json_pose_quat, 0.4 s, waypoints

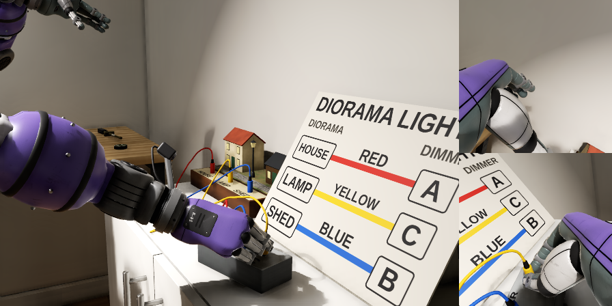R 552 -589 863, 79 15 -59, 24 -97 7, 0, tips 17 37 124, 16 57 125, 7 45 63, -10 43 56. L 517 139 1211, 59 -54 -60, -74 -66 -13, 96, tips 15 12 123, 21 -106 124, 4 -106 125, -13 -107 122. Base. Camera 163 -1159 1159, 49 84 -22, 86 -51 0
{"right": {"position": [0.552, -0.589, 0.863], "rotation": [0.025, -0.885, -0.122, -0.449], "gripper": 0.000, "thumb": [0.017, 0.037, 0.124], "index": [0.016, 0.057, 0.125], "middle": [0.007, 0.045, 0.063], "ring": [-0.010, 0.043, 0.056]}, "left": {"position": [0.517, 0.139, 1.211], "rotation": [0.129, 0.805, -0.391, 0.427], "gripper": 0.096, "thumb": [0.015, 0.012, 0.123], "index": [0.021, -0.106, 0.124], "middle": [0.004, -0.106, 0.125], "ring": [-0.013, -0.107, 0.122]}, "base": [0.000, 0.000, 0.000]}

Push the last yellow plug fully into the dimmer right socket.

{"right": {"position": [0.553, -0.587, 0.857], "rotation": [0.026, -0.885, -0.123, -0.448], "thumb": [0.017, 0.062, 0.113], "index": [0.021, 0.033, 0.113], "ring": [-0.010, 0.043, 0.055]}}
